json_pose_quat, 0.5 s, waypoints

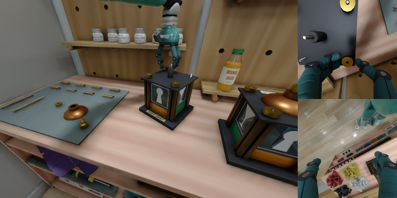R 269 -327 386, 0 0 -100, 0 100 0, 126, tips 0 -75 146, 12 74 147, -12 74 147. L 574 354 183, 1 -2 -100, 1 100 -2, 34, tips 0 26 145, 12 -25 146, -12 -25 146. Base. Head 45 32. Camera 171 63 318, 60 60 -53, 71 -71 0
{"right": {"position": [0.269, -0.327, 0.386], "rotation": [0.000, -0.001, 1.000, 0.001], "gripper": 0.126, "thumb": [0.000, -0.075, 0.146], "index": [0.012, 0.074, 0.147], "middle": [-0.012, 0.074, 0.147]}, "left": {"position": [0.574, 0.354, 0.183], "rotation": [0.005, 0.005, 1.000, -0.011], "gripper": 0.034, "thumb": [0.000, 0.026, 0.145], "index": [0.012, -0.025, 0.146], "middle": [-0.012, -0.025, 0.146]}, "base": [0.000, 0.000, 0.000], "head": [0.785, 0.559]}

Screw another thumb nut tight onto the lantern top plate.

{"right": {"position": [0.270, -0.326, 0.386]}, "left": {"rotation": [0.000, -0.391, 0.920, -0.012], "gripper": 0.025, "thumb": [0.000, 0.022, 0.145], "index": [0.012, -0.021, 0.146], "middle": [-0.012, -0.022, 0.146]}, "head": [0.783, 0.559]}
